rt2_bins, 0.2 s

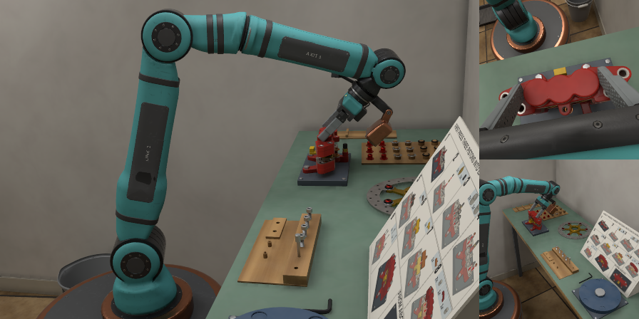R 587 152 119, -69 8 -72, 13 99 -1, 102. Camera 550 -1178 505, -15 94 -32, 99 12 -9

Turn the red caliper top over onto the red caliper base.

0 128 128 126 128 128 128 41
